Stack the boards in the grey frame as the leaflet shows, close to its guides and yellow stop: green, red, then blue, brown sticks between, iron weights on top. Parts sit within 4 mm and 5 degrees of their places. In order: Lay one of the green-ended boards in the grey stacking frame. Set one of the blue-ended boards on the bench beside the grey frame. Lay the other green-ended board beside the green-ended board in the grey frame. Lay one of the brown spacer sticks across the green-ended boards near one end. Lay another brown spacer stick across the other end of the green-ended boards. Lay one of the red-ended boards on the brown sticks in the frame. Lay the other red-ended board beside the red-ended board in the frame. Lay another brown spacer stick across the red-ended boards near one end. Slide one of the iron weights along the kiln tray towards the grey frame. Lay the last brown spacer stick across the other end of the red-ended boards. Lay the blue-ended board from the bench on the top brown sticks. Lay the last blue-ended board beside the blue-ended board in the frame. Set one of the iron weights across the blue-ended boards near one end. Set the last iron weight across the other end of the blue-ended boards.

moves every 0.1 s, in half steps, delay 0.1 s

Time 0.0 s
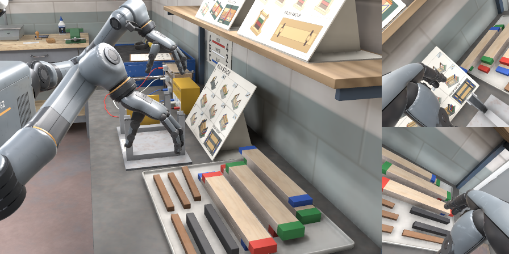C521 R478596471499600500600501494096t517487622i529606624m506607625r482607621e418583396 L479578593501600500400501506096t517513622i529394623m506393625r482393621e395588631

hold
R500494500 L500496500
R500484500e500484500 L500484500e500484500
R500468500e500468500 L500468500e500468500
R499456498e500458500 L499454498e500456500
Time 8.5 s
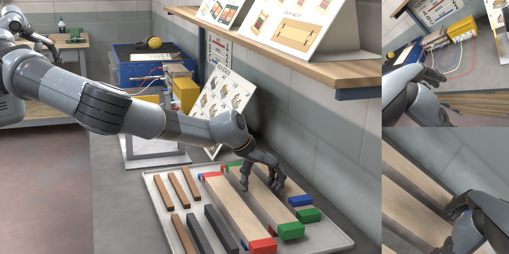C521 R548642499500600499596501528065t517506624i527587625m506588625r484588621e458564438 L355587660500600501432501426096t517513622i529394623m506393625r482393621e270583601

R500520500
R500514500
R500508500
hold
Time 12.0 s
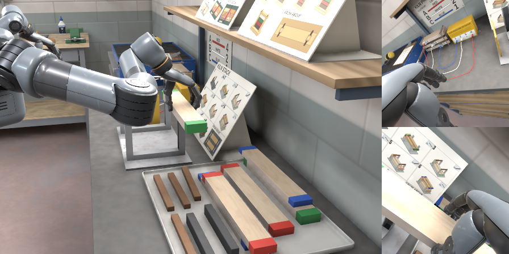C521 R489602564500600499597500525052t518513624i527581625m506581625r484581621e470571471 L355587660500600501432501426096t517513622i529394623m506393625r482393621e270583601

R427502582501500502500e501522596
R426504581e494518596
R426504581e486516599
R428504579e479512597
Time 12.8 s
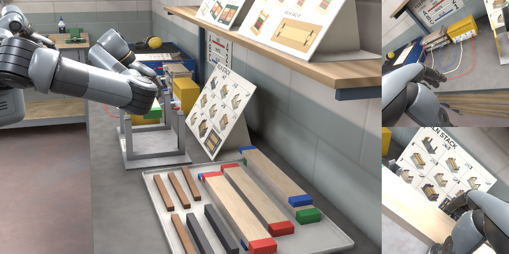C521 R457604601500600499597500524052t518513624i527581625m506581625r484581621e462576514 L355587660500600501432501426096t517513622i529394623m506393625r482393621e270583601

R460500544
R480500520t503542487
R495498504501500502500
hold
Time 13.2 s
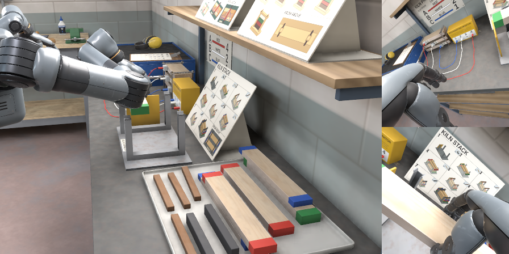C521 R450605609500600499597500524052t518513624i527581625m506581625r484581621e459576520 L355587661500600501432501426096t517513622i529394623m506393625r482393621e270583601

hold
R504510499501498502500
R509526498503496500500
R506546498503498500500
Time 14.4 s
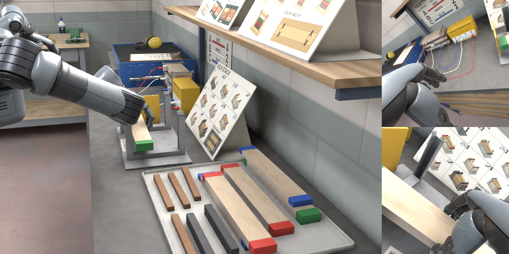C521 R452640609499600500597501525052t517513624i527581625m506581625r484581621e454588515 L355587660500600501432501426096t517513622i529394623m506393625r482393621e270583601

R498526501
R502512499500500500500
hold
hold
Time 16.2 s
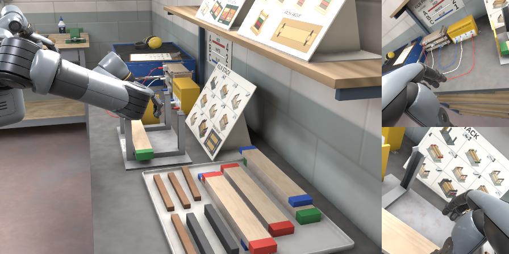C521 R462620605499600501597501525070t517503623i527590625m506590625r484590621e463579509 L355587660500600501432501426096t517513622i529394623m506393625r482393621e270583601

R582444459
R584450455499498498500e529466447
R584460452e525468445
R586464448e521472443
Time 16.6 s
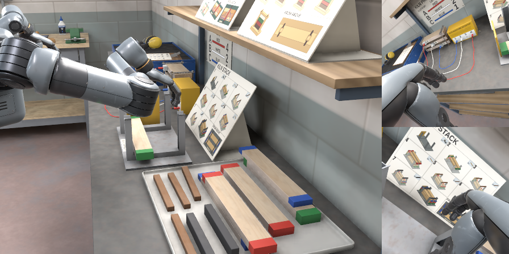C521 R480608595499600500597500526070t517503623i527589625m506590625r484590621e469573497 L355587660500600501432501426096t517513622i529394623m506393625r482393621e270582601

R586476441
R586484438
R584496435
R582506433
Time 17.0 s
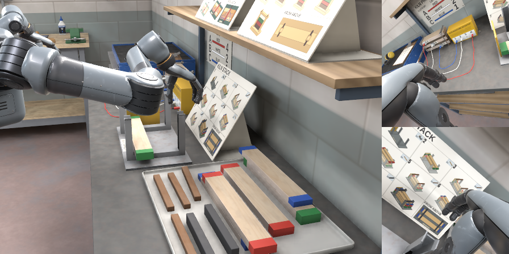C521 R497604584499600500596501526070t517503623i527589625m506590625r484590621e471570486 L355587660500600501432501426096t517513622i529394623m506393625r482393621e270583601

R578518431499498498500e501484436
R577528430e498484438
R574536432e495490448
R572540436
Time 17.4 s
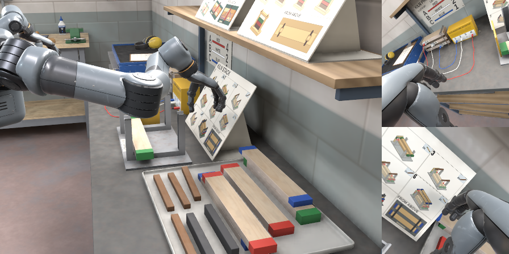C521 R517608566500600500596501527070t517503623i527589625m506590625r484590621e471566470 L355587660500600501432501426096t517513622i529394623m506393625r482393621e270583601

R575544437
R574546439
R576550441
R578550441
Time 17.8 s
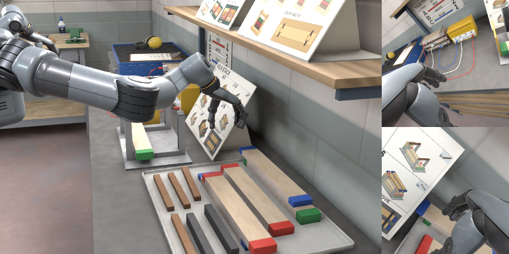C521 R531617554499600500596501527070t517503623i527589625m506590625r484590621e470566464 L355587660500600501432501426096t517513622i529394623m506393625r482393621e270583601

R579550446
R577550450499498498500e500510510
R577550450e502512519
R574544455e503516526
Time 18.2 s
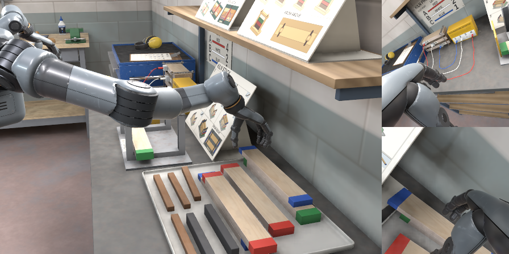C521 R551629540499600499596501528070t517503623i527589625m506590625r484590621e469569465 L355587660500600501432501426096t517513622i529394623m506393625r482393621e270582601

R559538464e501518527
R543526477e501512524
R523512490
hold
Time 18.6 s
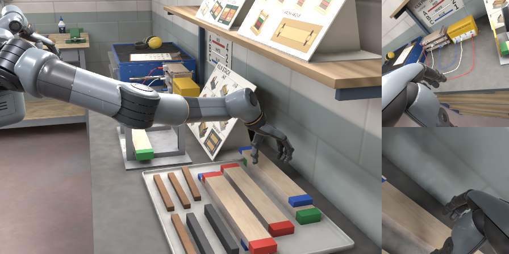C521 R563637533499600499596501528070t517503623i527589625m506590625r484590621e470572470 L355587660500600501432501426096t517513622i529394623m506393625r482393621e270583601

hold
hold
hold
R500510500t500503500r500498500
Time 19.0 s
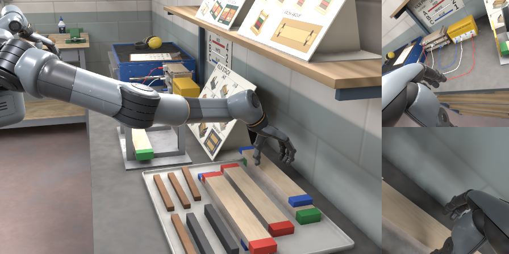C521 R563637533500600499596500528070t517503623i527589625m506590625r484590621e470572470 L355587660500600501432501426096t517513622i529394623m506393625r482393621e270583601

R500522500502502499500t500508500i500497500m500498500
R500530500t500503500i500499500m500499500
R500532500t500499500i500499500m500499500
R500526500t500497500
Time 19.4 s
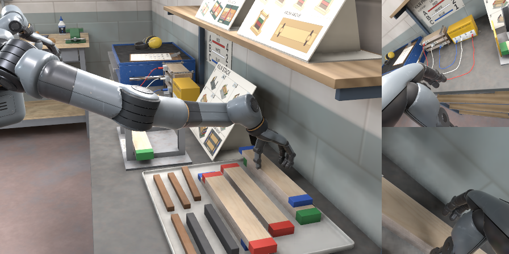C521 R563641533500600500596500527063t517509623i527588625m506588625r484588621e469574471 L355587660500600501432501426096t517513622i529394623m506393625r482393621e270583601

R500518500
R500510500
hold
R500500500
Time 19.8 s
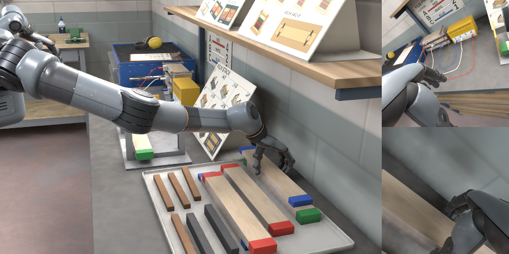C521 R563645533500600500596500527066t517506623i527588625m506588625r484588621e469576473 L355587660500600501432501426096t517513622i529394623m506393625r482393621e270583601

hold
Rt500503500i500498500m500497500r500497500
Rt500506500i500496500m500495500r500495500
R500502500m500495500
Rt500505500i500496500m500495500r500495500
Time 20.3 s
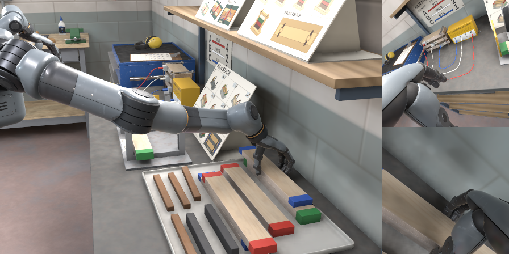C521 R563645533501600500596500527060t517509623i527585625m506585625r484585621e469576473 L355587660500600501432501426096t517513622i529394623m506393625r482393621e270583601

Rt500504500i500496500m500495500r500495500
Rt500499500i500495500m500500499r500500499
Rt500501500i500500499m500499500r500500499
Rt501516498i500493499m500496499r500498500
R499496498t502533494i499485498m500490499r500496500
R499480498t503543488i498477496m500487497r500494500
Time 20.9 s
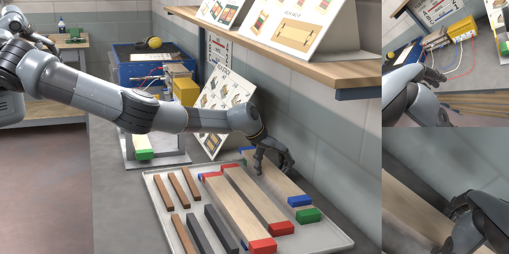C521 R563645533500600500596500527054t517512623i527582624m506582625r484582621e469576473 L355587660500600501432501426096t517513622i529394623m506393625r482393621e270583601

R496460495r500494500
R481440479t504542488i498475496m500485497r500493500
R463430463
R446430451e487438409
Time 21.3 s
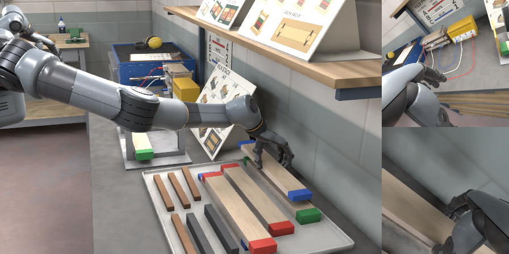C521 R560636530501600500596499527052t516514624i527581624m506582625r484582621e468570462 L355587661500600501432501426096t517513622i529394623m506393625r482393621e270583601

R433438446t505542487e477428406
R423444453e474422418
R417446468e471414431
R410448489e473412455
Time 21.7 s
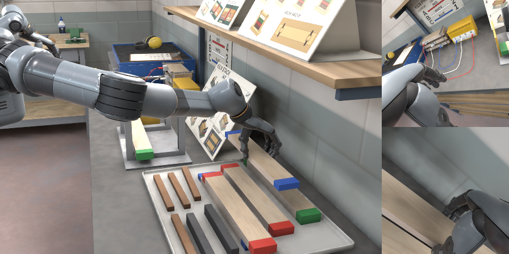C521 R547624521501600500596499527052t516513624i527581625m506581625r484582621e464557447 L355587660500600501432501427096t517513622i529394623m506393625r482393621e270582601

R406450510
R410454527
R415452544
R419458553498502501500
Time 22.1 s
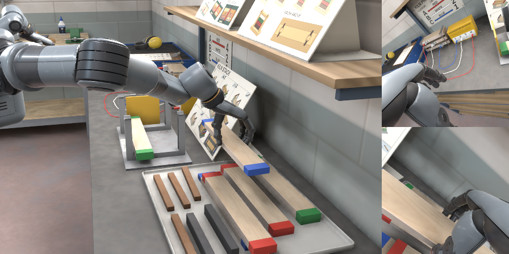C521 R527613522501600500596499527052t517513624i527581625m506582625r484582621e459541439 L355587660500600501432501426096t517513622i529394623m506393625r482393621e270583601

R423460560
R424464565
R423466567
R423466567
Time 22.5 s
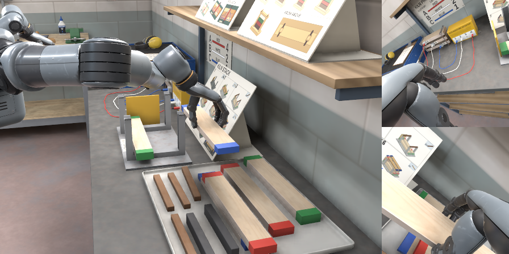C521 R510605535501600499597499526052t517513624i527581625m506582625r484582621e461543441 L355587660500600501432501426096t517513622i529394623m506393625r482393621e270583601

R420468567
R418472564
R418474561e528542565
R414476559501500502500e525536574
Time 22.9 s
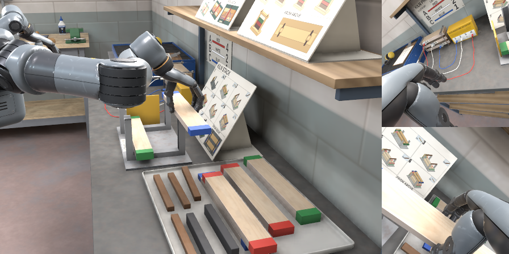C521 R491598551501600499597499526052t517513624i527581625m506582625r484582621e468556455 L355587660500600501432501426096t517513622i529394623m506393625r482393621e270582601

R412478556e521534582
R409482553e516536589
R408486551498500501500e513530591
R406490548e510510591
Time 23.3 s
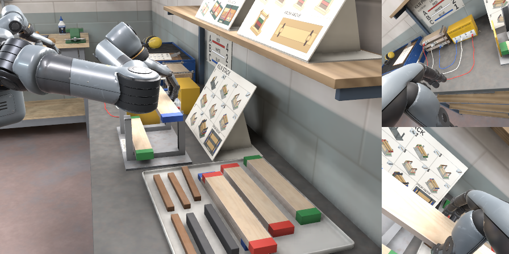C521 R471593564501600500597500526052t517513624i527581625m506582625r484582621e472564474 L355587660500600501432501426096t517513622i529394623m506393625r482393621e270583601

R404496547e508484588
R402506544e503466589
R402514541501502502500e499458587
R408526539e491460589
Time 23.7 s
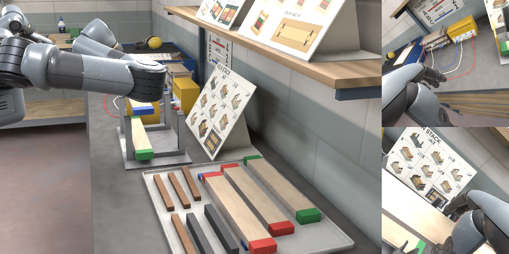C521 R453593573501600499597499526052t517513624i527581625m506582625r484582621e473560489 L355587660500600501432501426096t517513622i529394623m506393625r482393621e270582601

R414540536e486464582
R422558533e479466580
R432570530e475466575
R445580527e473468569
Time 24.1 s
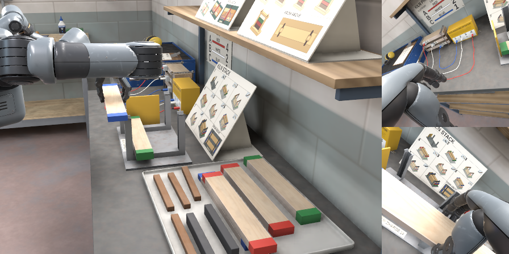C521 R431605582501600499597499524052t517513624i527581625m506581625r484582621e468550512 L355587660500600501432501426096t517513622i529394623m506393625r482393621e270583601

R458588525e471492561
R470594521e473526547
R479598522e476552534
R489596521e475550530
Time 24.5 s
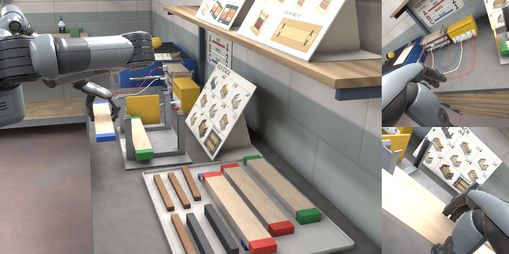C521 R423625587501600499597499524052t517513624i527581625m506582625r484582621e462554524 L355587660500600501432501426096t517513622i529394623m506393625r482393621e270583601

R494594518
R497574515
R500552510
R502526506
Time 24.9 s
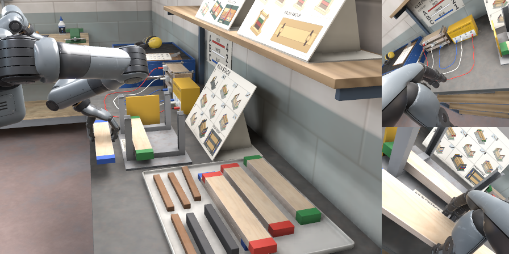C521 R422643591501600499597500525052t517513624i527581625m506582625r484582621e458563527 L355587660500600501432501426096t517513622i529394623m506393625r482393621e270583601

hold
R500500500500502500500
hold
R500498500500500500500
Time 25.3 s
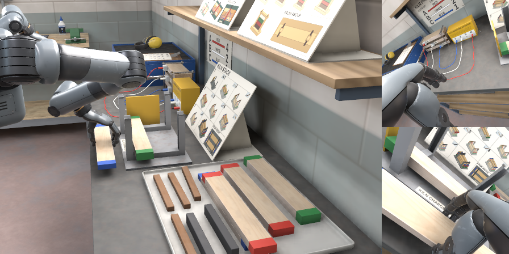C521 R422646592500600499597500524052t517513624i527581625m506582625r484582621e458564528 L355587660500600501432501426096t517513622i529394623m506393625r482393621e270583601

hold
R501506502498500501500
R501516504
R499524506498502501500t506542487r500493499
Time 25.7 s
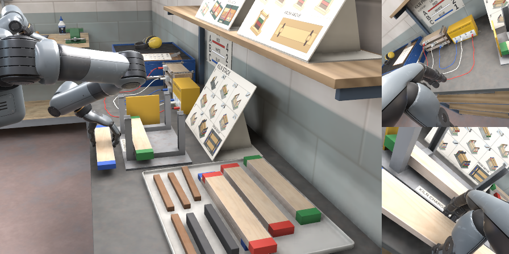C521 R422647592500600499597500524052t517513624i527581625m506582625r484582621e457564528 L355587660500600501432501426096t517513622i529394623m506393625r482393621e270583601

R498528504
R498524501e491510507
R500516500e493500508
R500508500e498502501
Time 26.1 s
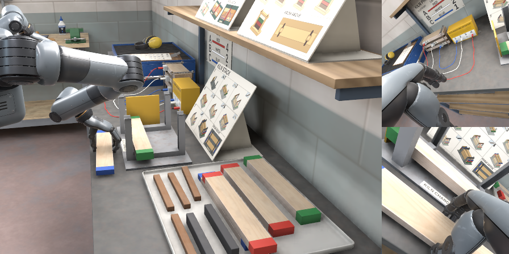C521 R422653593500600498597501523052t518513624i527581625m506581625r484581621e456567529 L355587660500600501432501426096t517513622i529394623m506393625r482393621e270583601

Re500502500
hold
hold
Rt502533492i499482497m500489498r500495499
R500500497t500512499i500494500m500496500r500498500
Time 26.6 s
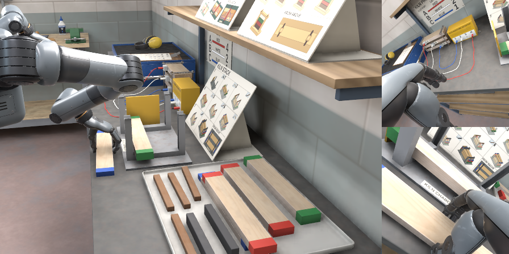C521 R422653593500600498597501523052t518513624i527581625m506581625r484581621e455567529 L355587660500600501432501426096t517513622i529394623m506393625r482393621e270583601

Rt500499500i500501500m500501500r500501500
R500498500t500499500i500501500m500501500r500502500
Rt500499500i500502500m500502500r500502500
R500494500t500499500i500502500m500502500r500503500
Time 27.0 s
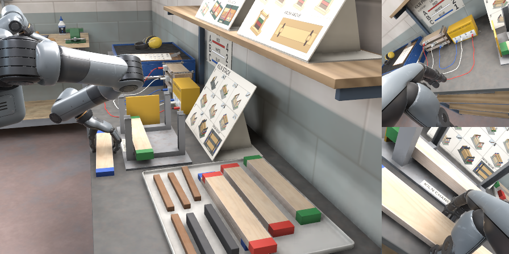C521 R422653593500600498597501523056t518510624i527583625m506583625r484582621e455567529 L355587660500600501432501426096t517513622i529394623m506393625r482393621e270583601

R500480500t500495500i501505500m500506500r500505500
R503460500t499489499i501510500m500509500r499509500
R514434499t499492500i501507500m500506500r499506500
R530416497499500498500t499497500i500502500m500502500r500502500e528450478
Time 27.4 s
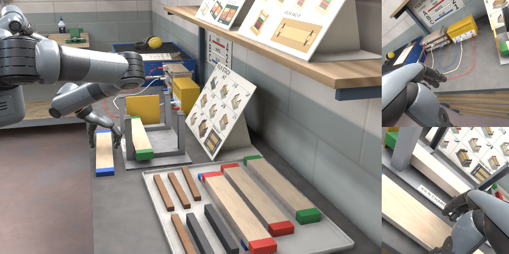C521 R422646593499600498597501523070t518504624i528590625m506590625r484589621e457565529 L355587660500600501432501426096t517513622i529394623m506393625r482393621e270583601

R549412495i500497500e532440470
R566416494t499502500r500499500e537438456
R578428492
R587434491500498500500t500501500
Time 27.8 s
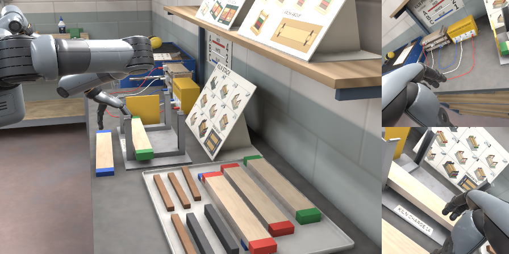C521 R437626591500600498597501523070t517503624i527589625m506590625r484589621e466550518 L355587660500600501432501426096t517513622i529394623m506393625r482393621e270583601

R593440489t500501500
R595448485
R596452483
R598460479e515466435
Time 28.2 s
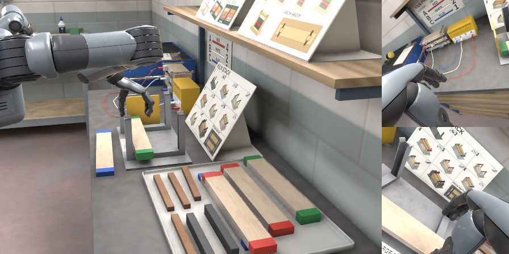C521 R458614588500600498597501524070t517504624i527589625m506590625r484589621e472543503 L355587660500600501432501426096t517513622i529394623m506393625r482393621e270583601

R600468475499498498500e511468436
R603474470
R601486464
R600496460
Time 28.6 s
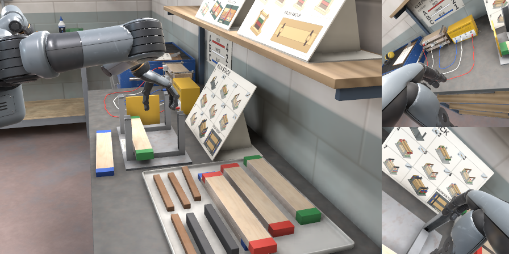C521 R480608582500600497597501525070t517504624i527589625m506590625r484589621e473538489 L355587660500600501432501426096t517513622i529394623m506393625r482393621e270583601

R598508456
R597518452502500499500e499500447
R591528447502498499500e497498454
R587532445
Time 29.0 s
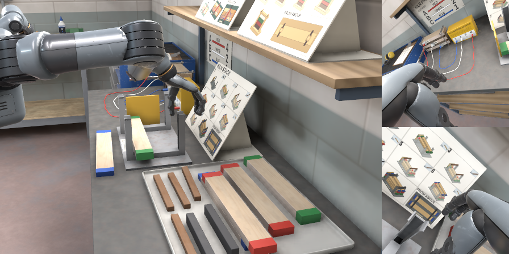C521 R501612571500600498597501526070t517504624i527589625m506590625r484589621e473538477 L355587660500600501432501426096t517513622i529394623m506393625r482393621e270582601

R584538442
R583542440
R583542440
R580540440
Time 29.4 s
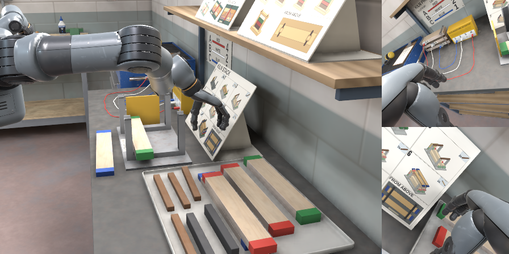C521 R520621558500600498597500526070t517504624i527589625m506590625r484589621e472541470 L355587660500600501432501426096t517513622i529394623m506393625r482393621e270582601

R579540438502498499500e498508484
R580538440
R583536438
R580536437
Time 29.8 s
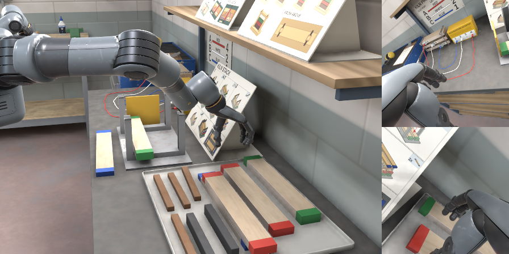C521 R536629546500600498596500527070t517504624i527589625m506590625r484589621e472542467 L355587660500600501432501426096t517513622i529394623m506393625r482393621e270582601

R582534436
R582534436
R580534440e504520518
R577530442e507522528
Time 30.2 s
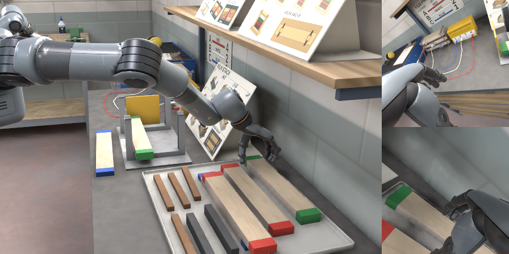C521 R554636532500600499596500527070t517504624i527589625m506590625r484589621e472547467 L355587660500600501432501426096t517513622i529394623m506393625r482393621e270582601

R560522456
R544518468
R522510483
hold
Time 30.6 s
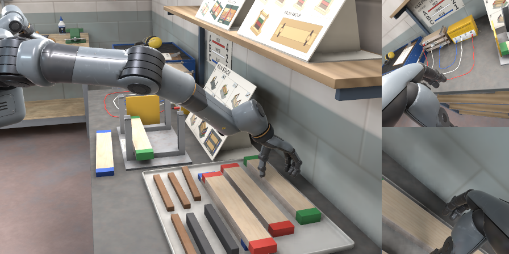C521 R566641522500600499596500527070t517504624i527589625m506590625r484589621e474553473 L355587660500600501432501426096t517513622i529394623m506393625r482393621e270583601

R500498500
R500498500500498500500
hold
hold
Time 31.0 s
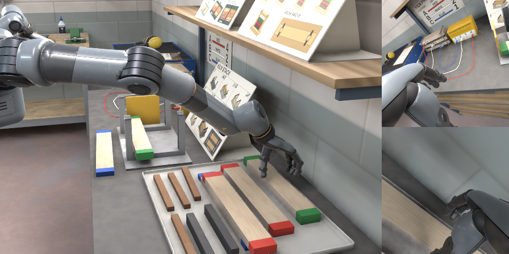C521 R566641522500600499596500528070t517504624i527589625m506590625r484589621e473553473 L355587660500600501432501426096t517513622i529394623m506393625r482393621e270583601

R501510502t500502500i500499500m500498500r500499500
R501520502t500506500i500498500
R501526502502502499500t500501500i500499500
R500528500t500507500i500496500m500498499
